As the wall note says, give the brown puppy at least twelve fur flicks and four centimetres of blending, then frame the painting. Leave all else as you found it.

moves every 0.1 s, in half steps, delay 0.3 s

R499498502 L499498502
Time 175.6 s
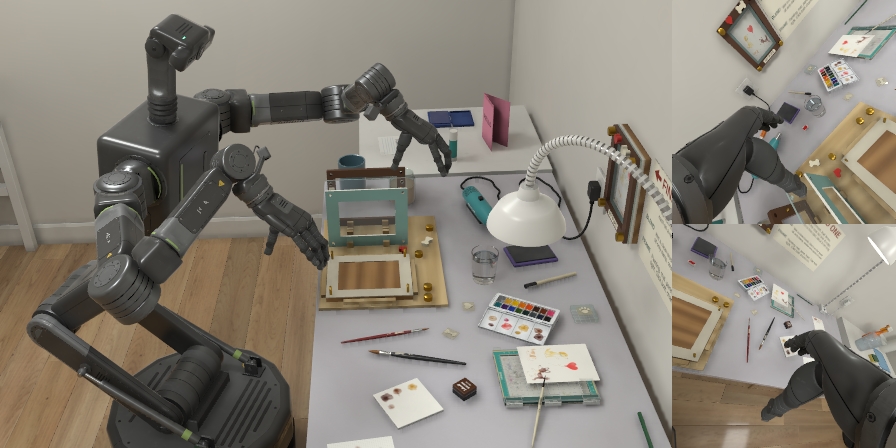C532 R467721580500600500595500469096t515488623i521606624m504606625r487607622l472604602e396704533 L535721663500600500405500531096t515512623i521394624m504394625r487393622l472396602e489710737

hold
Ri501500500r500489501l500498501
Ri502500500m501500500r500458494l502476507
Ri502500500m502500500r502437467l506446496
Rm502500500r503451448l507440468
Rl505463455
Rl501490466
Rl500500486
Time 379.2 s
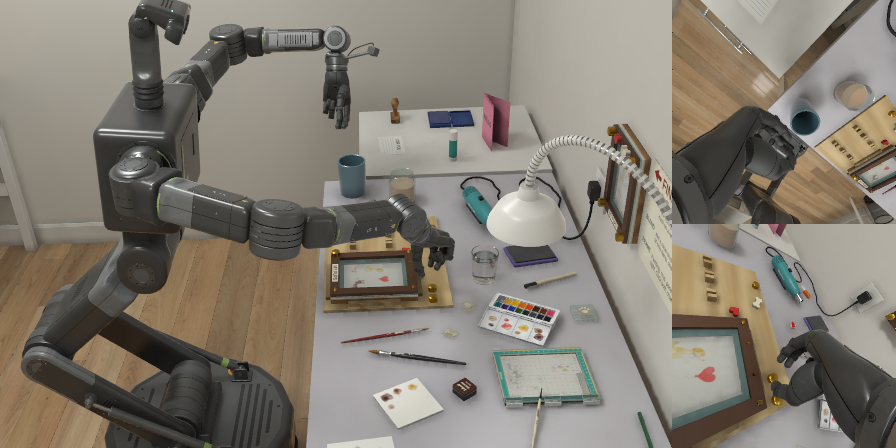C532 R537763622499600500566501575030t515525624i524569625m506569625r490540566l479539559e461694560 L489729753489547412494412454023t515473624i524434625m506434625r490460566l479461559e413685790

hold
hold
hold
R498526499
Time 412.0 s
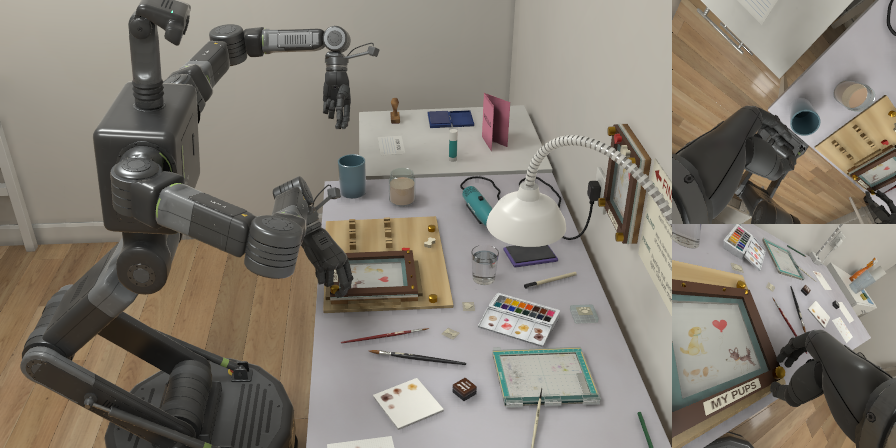C532 R484766614500600500566500424032t515523624i524570625m506570625r490540561l479540556e459701558 L489729753489547412494412454023t515473624i524434625m506434625r490460566l479461559e413685790

Rr500500502
hold
hold
Rl501499501
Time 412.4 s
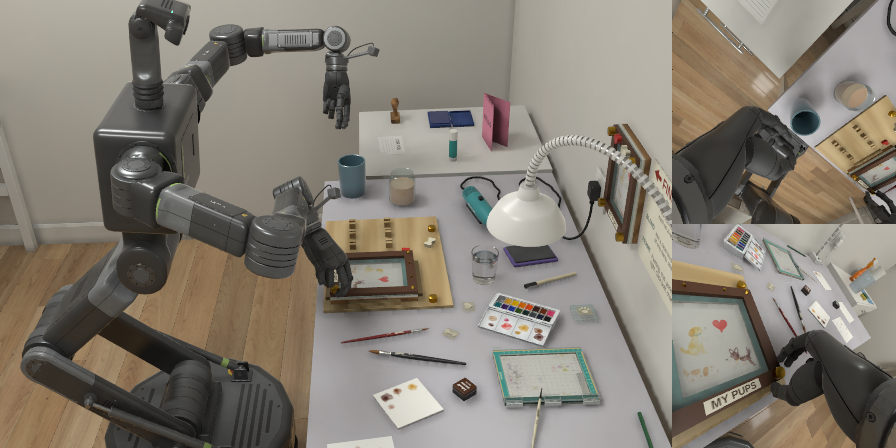C532 R484766614500600500566500424032t515523625i524570625m507570625r490540565l478540558e459701558 L489729753489547412494412454023t515473624i524434625m506434625r490460566l479461559e413685790

hold
hold
R500490500502454500500
R500484500502408500500e460458433
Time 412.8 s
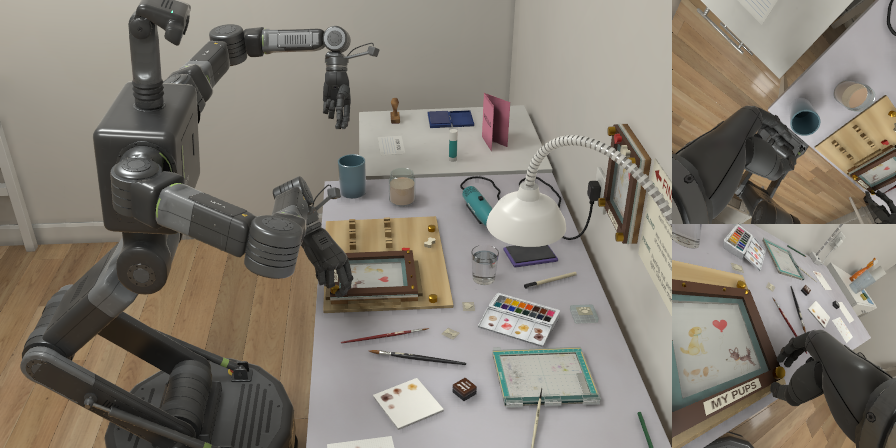C532 R484766614500600500566500424032t515523625i524570625m507570625r490540566l478539559e459701558 L489729753489547412494412454023t515473624i524434625m506434625r490460566l479461559e413685790

R497486497500386500500e441452413
R497494497500384500500e429458414
R498498499500382500500
R498496499502384500500
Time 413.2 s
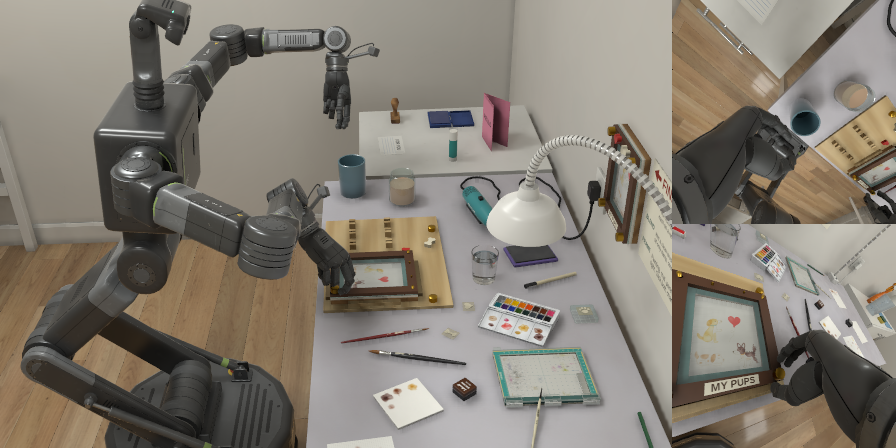C532 R484765615500600500586500448032t515523625i524570625m507570625r490540566l479539560e455697551 L489729754489547412494412454023t515473624i524434625m506434625r490460566l479461559e413685790

R496498499502396500500e442464452
R498498499502410500500e471450480
R500498498502420500500
R501496498502436500500
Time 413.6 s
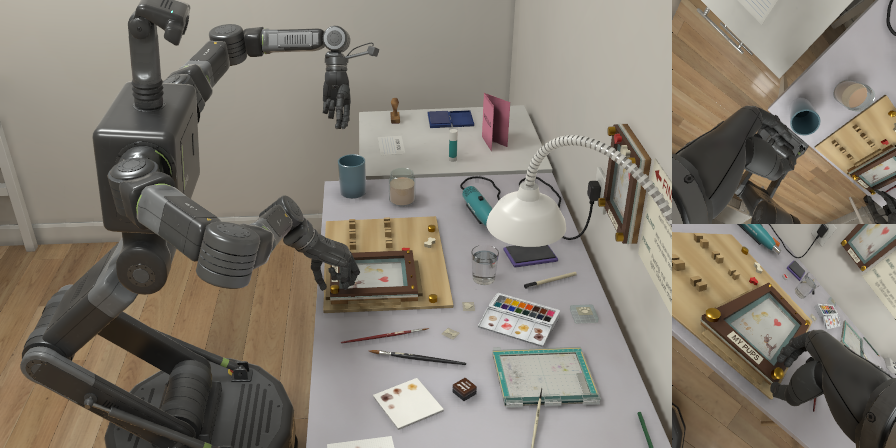C532 R483764615499600499596501528032t515523625i524570625m507570625r490540566l479539560e440690535 L489729753489547412494412454023t515473624i524434625m506434625r490460566l479461559e413685790

R500496498502450500500e512446518
R500498498502458500500
R501498498500458500500e510484510
R500500498500458500500
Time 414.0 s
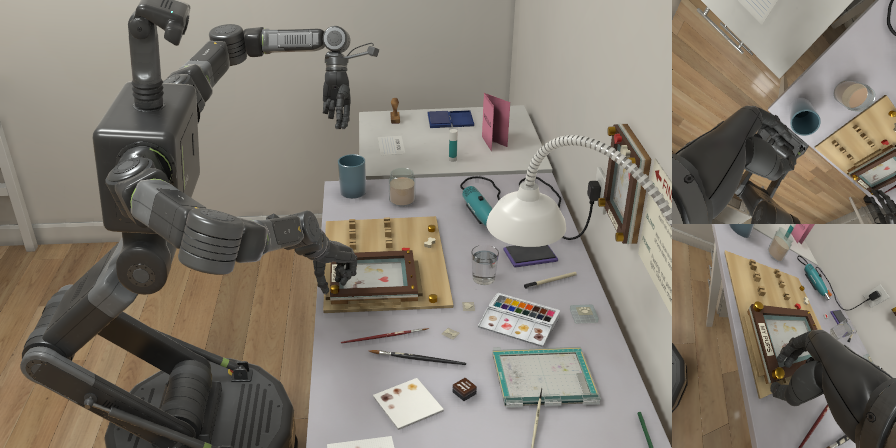C532 R483764614499600499569501572032t515523625i524570625m507570625r490540566l479539560e437680534 L489729753489547412494412454023t515473624i524434625m506434625r490460566l479461559e413685790

R498500499500450500500e494560483
R497496497500438500500e497576486
R497498497502428500500e505578497
R498496499502418500500e525562519
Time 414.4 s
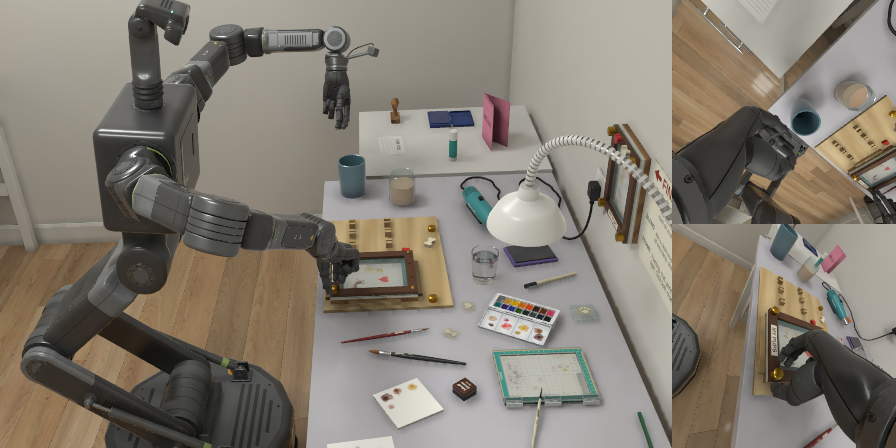C532 R484764614500600499540501592032t515523625i524570625m507570625r490540566l479539560e439676536 L489730754489547412494412454023t515473624i524434625m506434625r490460566l479461559e413685790

R498500499500404500500
R500498498500390500500
R500500498500384500500e570514574
R500500500500384500500t500506500i500496500m500495500
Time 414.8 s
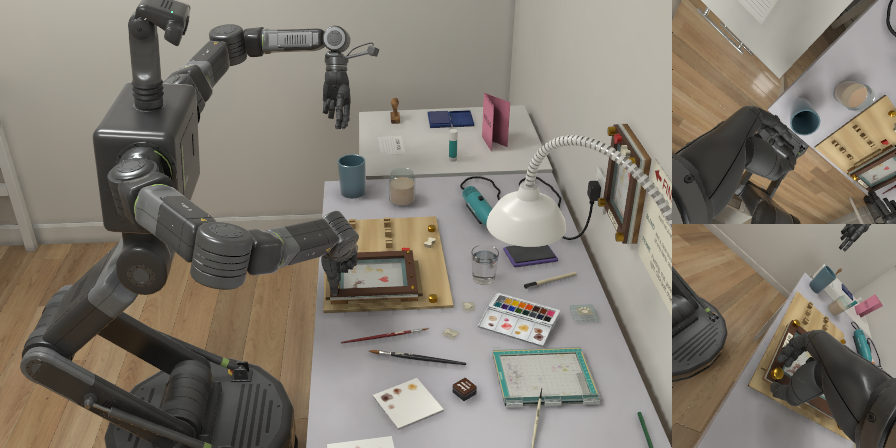C532 R484764614500600500499500600032t515523625i524570625m507570625r490540566l479539560e441691536 L489729753489547412494412454023t515473624i524434625m506434625r490460566l479461559e413685790

R500502498500384500500e562498584
R500504498500394500500t500506500i500495500m500495500
R499508496498418499500t500505500i500495500m500495500
R499508496498448499500t500505500i500495500m500495500
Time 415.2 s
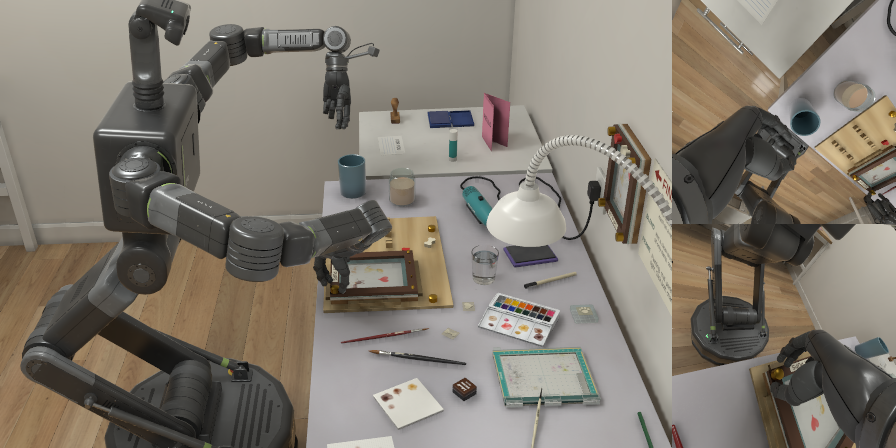C532 R484764614500600500423500563030t515524625i524569625m507569625r490540566l479539560e454695549 L489729753489547412494412454023t515473624i524434625m506434625r490460566l479461559e413685790

R499506496498476499500t500505500i500495500m500495500
Rt500500499i500495500m500495500
Ri500495500m500501500
Rt500506498i500499499m500499499
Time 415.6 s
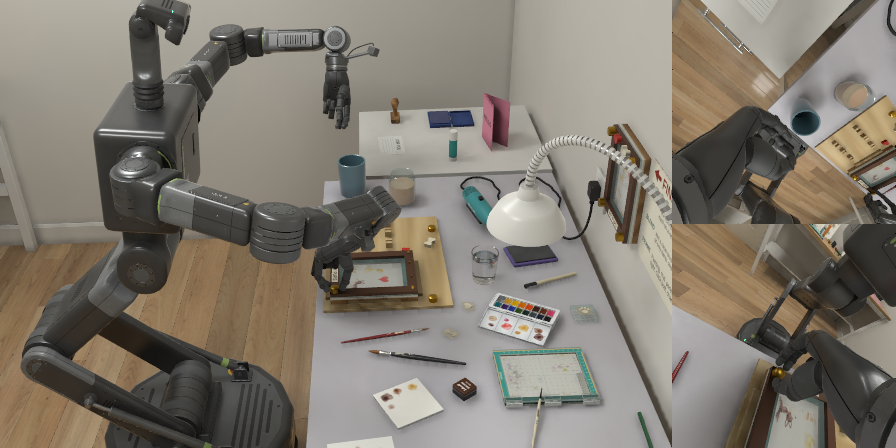C532 R484766614500600501400500509017t515531625i524563625m507562625r490540566l479539560e462696561 L489729754489547412494412454023t515473624i524434625m506434625r490460566l479461559e413685790

Rt501512498i499499499m499497499r500500498l500501498
R500500498500508500500t501513497i499498498m499495498r500500497l501500497
R498500499500526500500t501511498i499496499m500494498r500500497l501500497e493496485
R495500497500552500500r500500497l501500497
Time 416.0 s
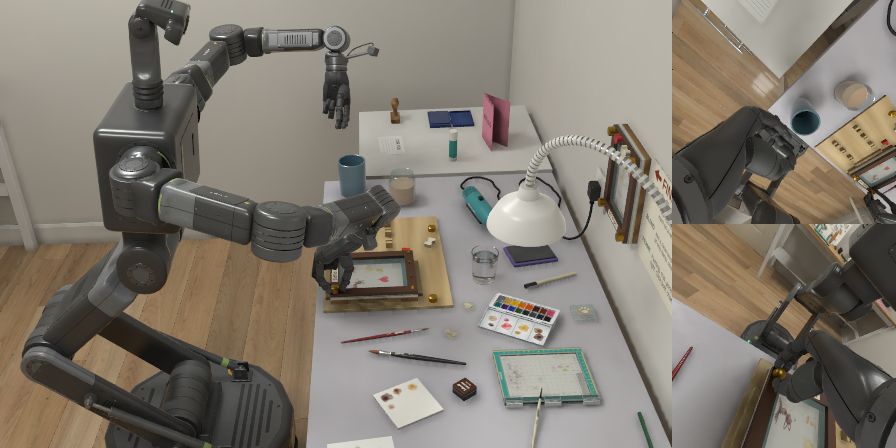C532 R484766614500600500400500505015t515530624i524559626m507561625r490540566l479539560e462696561 L489729753489547412494412454023t515473624i524434625m506434625r490460566l479461559e413685790

R495500497500582500500m500494498r500500497
R498500499502604500500t502512496r500500497l500500498e450502425
R498500499502614500500t502514495i499495498m499493497r500500497l500500498
R498500499500618500500l500500498e432492419
